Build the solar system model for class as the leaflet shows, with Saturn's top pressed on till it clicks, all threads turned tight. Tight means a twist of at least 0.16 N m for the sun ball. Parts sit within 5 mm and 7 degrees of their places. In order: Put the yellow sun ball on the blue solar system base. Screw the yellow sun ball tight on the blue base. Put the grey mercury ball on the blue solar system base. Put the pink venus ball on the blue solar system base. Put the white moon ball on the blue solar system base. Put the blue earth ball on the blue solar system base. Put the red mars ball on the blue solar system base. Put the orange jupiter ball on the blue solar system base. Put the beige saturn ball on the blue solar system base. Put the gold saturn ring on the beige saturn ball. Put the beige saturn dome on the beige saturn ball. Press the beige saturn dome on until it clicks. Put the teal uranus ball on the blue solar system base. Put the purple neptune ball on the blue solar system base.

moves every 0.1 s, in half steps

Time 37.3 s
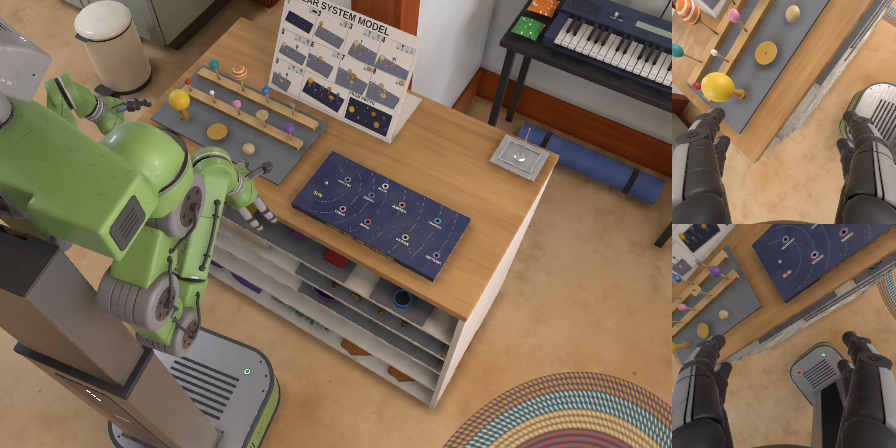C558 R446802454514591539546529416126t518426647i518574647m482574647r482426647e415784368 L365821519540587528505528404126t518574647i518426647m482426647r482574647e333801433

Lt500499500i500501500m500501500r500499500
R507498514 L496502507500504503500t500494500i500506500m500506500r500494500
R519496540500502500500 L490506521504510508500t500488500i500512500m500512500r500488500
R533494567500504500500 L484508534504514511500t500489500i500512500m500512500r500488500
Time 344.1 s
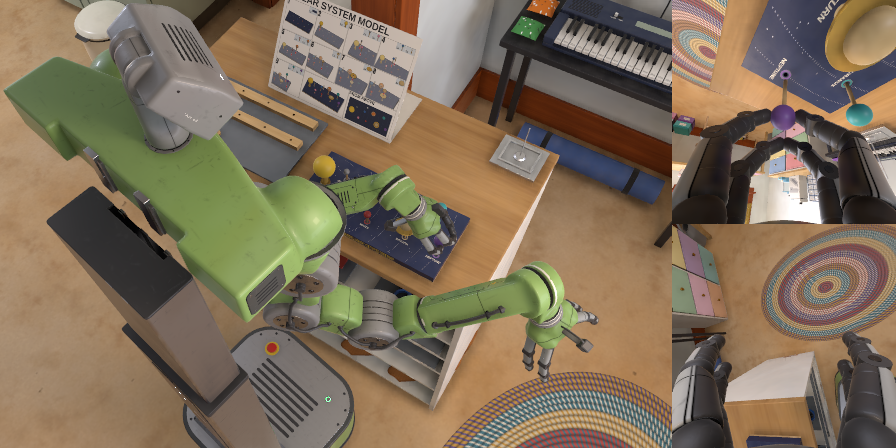C558 R603799364542591497432529433126t518426647i518574647m482574647r482426647e512783370 L556826440553585501497501600022t518518646i518479645m482495645r482505645e448791438

L485504503497500500500
L490506502497500500500
L496506502
L500504500
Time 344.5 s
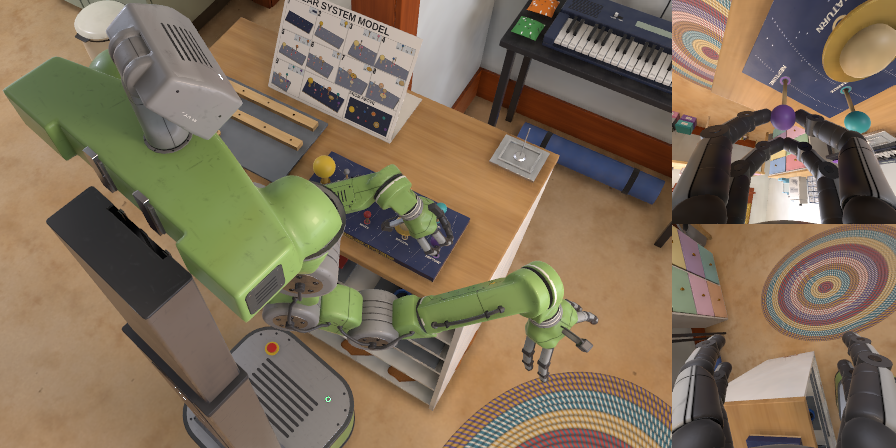C558 R603799364542591497432529433126t518426647i518574647m482574647r482426647e512783370 L555827440553585500497502600022t518518646i518479645m482495645r482505645e447792438

L503502500
hold
hold
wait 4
L500502500
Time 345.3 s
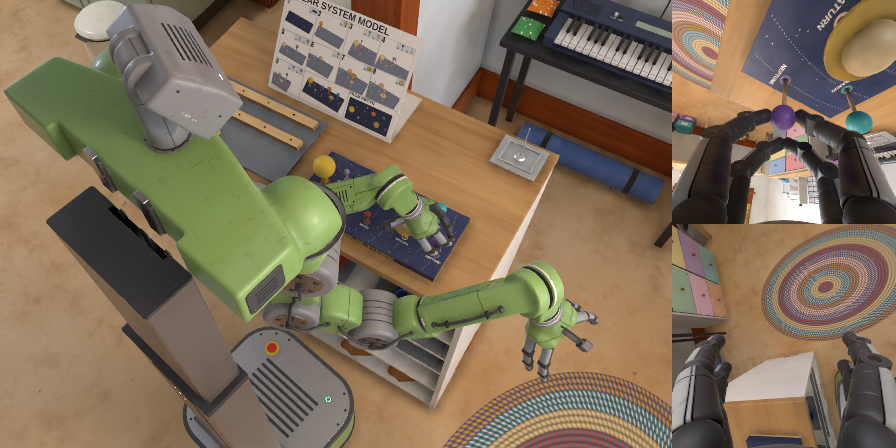C558 R603799364542591497432529433126t518426647i518574647m482574647r482426647e512783370 L556828440553585500497502600022t518518646i518479645m482495645r482505645e447792438

L500504500
L500504500
L501502498
hold
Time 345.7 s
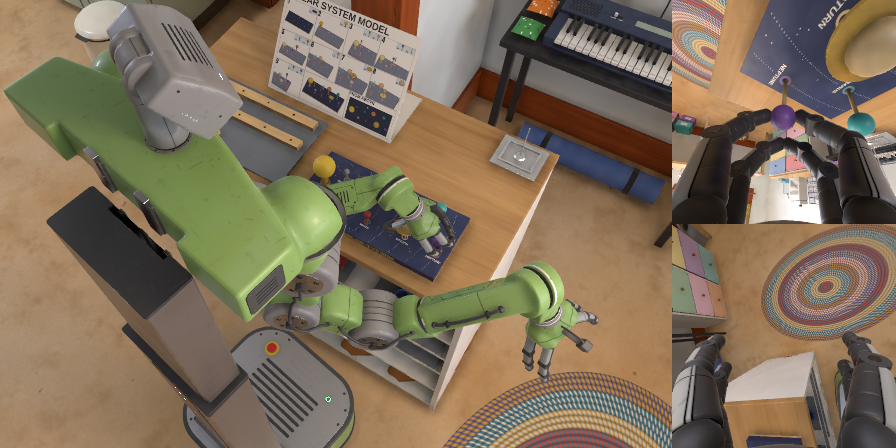C558 R603799364542591497432529433126t518426647i518574647m482574647r482426647e512783370 L556829440553585500497502600022t518518646i518479645m482495645r482505645e447792438

L500502500
hold
L497502500
L496502499
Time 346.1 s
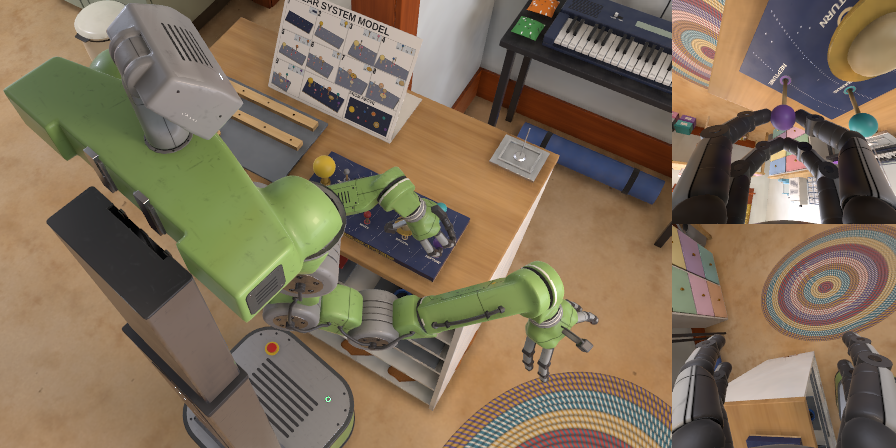C558 R603799364542591497432529433126t518426647i518574647m482574647r482426647e512783370 L557829440553585500497502600022t518518646i518479645m482495645r482505645e448792438

L494502500
hold
hold
hold
L498500499
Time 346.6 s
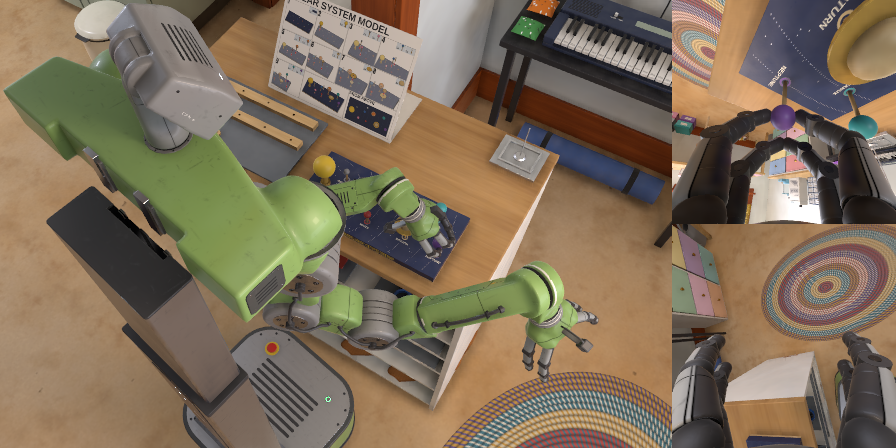C558 R603799364542591497432529433126t518426647i518574647m482574647r482426647e512783370 L556830440553585500497502600022t518518646i518479645m482495645r482505645e447792438

L498504499
L496506499
L496508499
L497510500
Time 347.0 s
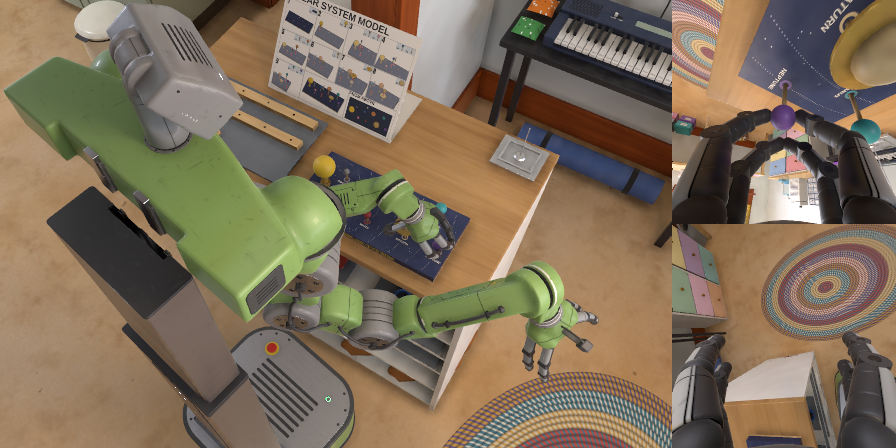C558 R603799364542591497432529433126t518426647i518574647m482574647r482426647e512783370 L556832440553585500497502600022t518518646i518479645m482495645r482505645e447792438

L497510500
L497508500
L497506500
hold
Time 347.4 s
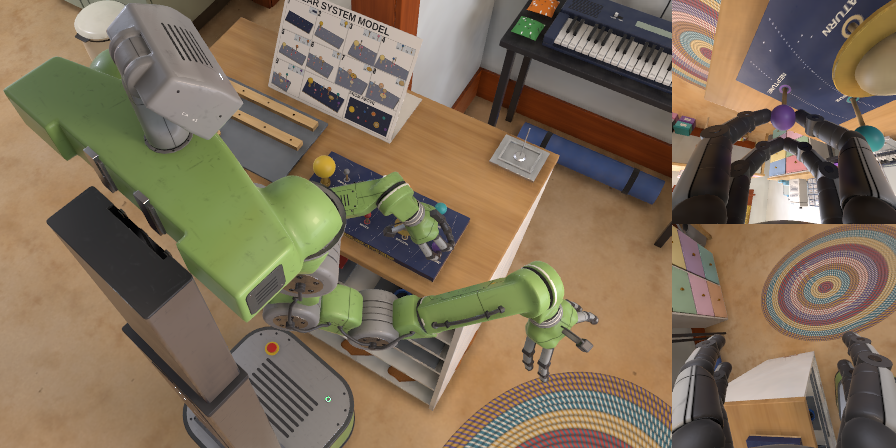C558 R603799364542591497432529433126t518426647i518574647m482574647r482426647e512783370 L556834440553585500497502600022t518518646i518479645m482495645r482505645e447793438

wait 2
Lt500489496i500516495m500515493r500485493
Lt500499500i500501500m500501500r500499500
Lt500501500i500499500m500499500r500501500
Lt500502500i500499500m500499500r500501500
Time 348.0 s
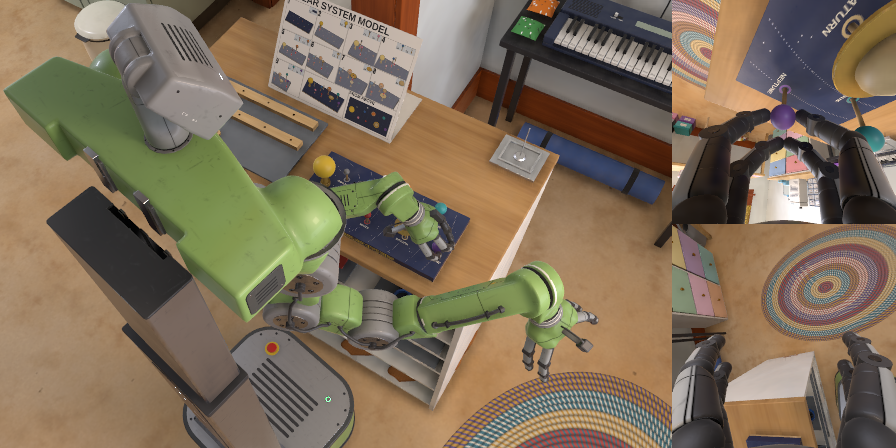C558 R603799364542591497432529433126t518426647i518574647m482574647r482426647e512783370 L556834440553585500497502600026t518520646i518477646m482493646r482507646e447793438

Lt500502499i500499499m500499499r500501499
L496494499t500502499i500498499m500498499r500502499
L490474499t500509500i500491500m500487500r500513500
L480450499t500512501i500488501m500478501r500522501
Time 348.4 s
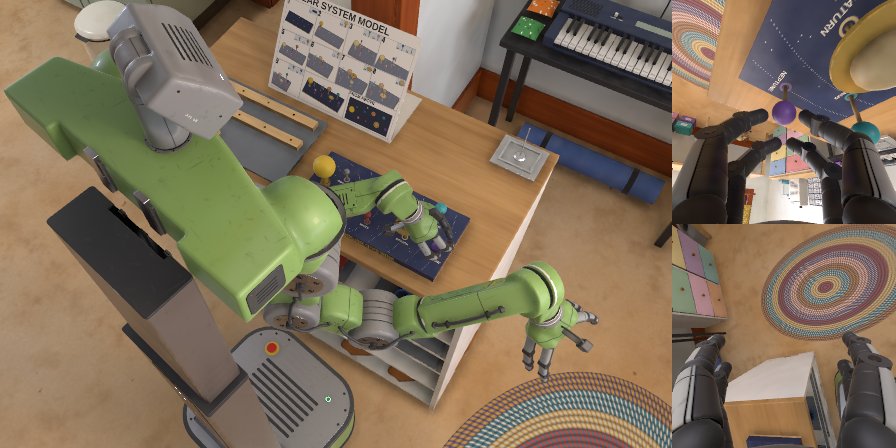C558 R603799364542591497432529433126t518426647i518574647m482574647r482426647e512783370 L556830440553585500497502600037t518526646i518473646m482487645r482513645e446793438

L466428500t500509501i500491501m500480501
L453418500t500503501i500496501m500487501r500513501
L449418501i500501500
L450426500i500503500m500497500
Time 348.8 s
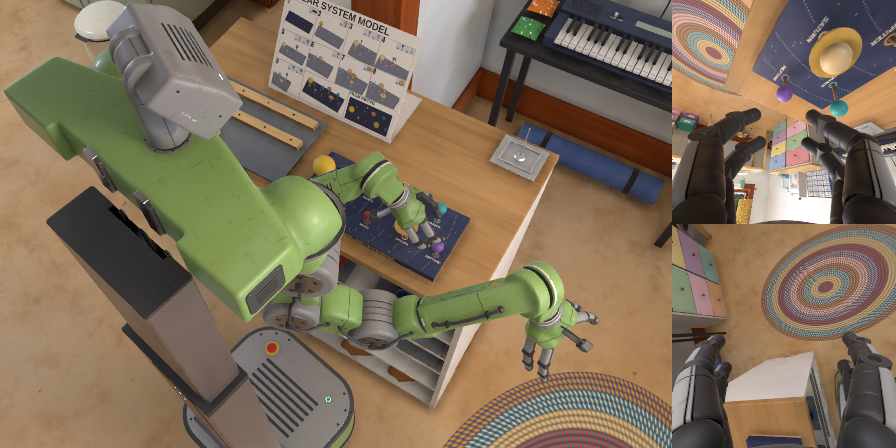C558 R603799364542591497432529433126t518426647i518574647m482574647r482426647e512783370 L547814440554584500497502600048t518531647i518467647m482470647r482530646e443793438

L459440499
L470456498m500499500r500501500
L483476499
Le510504501
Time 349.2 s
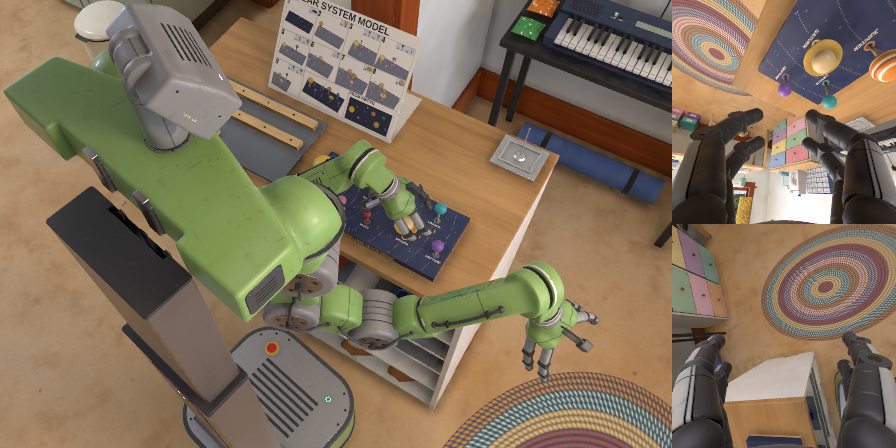C558 R603799364542591497432529433126t518426647i518574647m482574647r482426647e512783370 L542807440553585500497502600046t518531647i518469647m482469646r482531647e441792438

L497498500
hold
hold
hold
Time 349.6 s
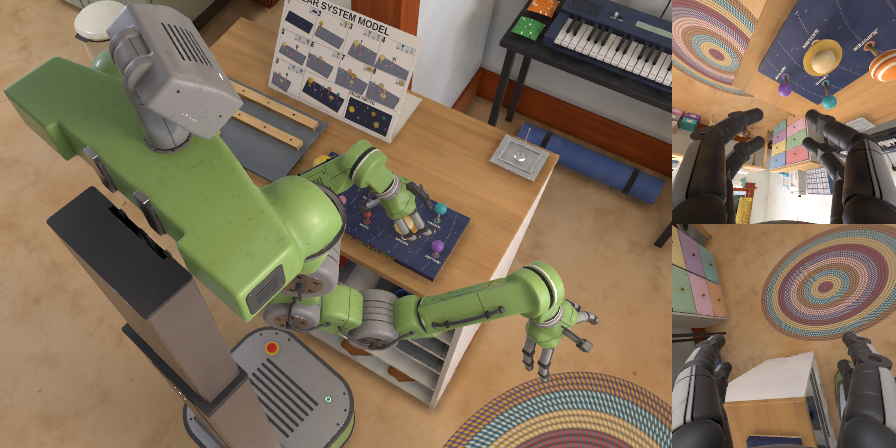C558 R603799364542591497432529433126t518426647i518574647m482574647r482426647e512783370 L542807440553585500497502600046t518531647i518469647m482469646r482531647e442792438

hold
hold
hold
hold
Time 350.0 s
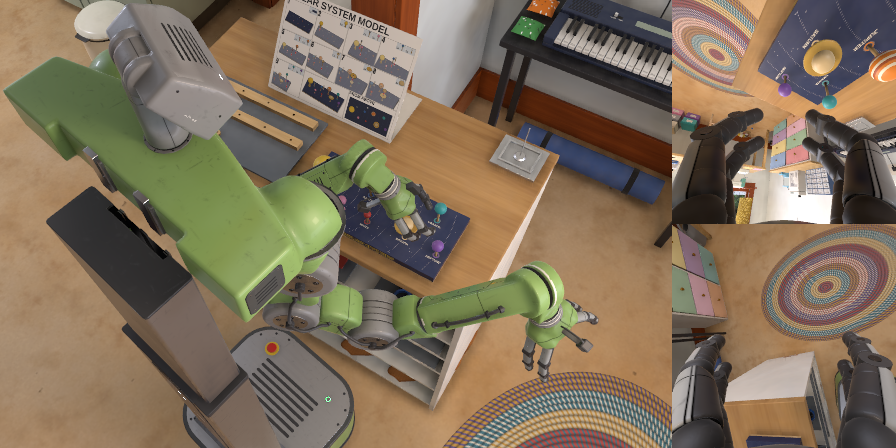C558 R603799364542591497432529433126t518426647i518574647m482574647r482426647e512783370 L542807440553585500497502600046t518531647i518469647m482469646r482531647e442792438

done
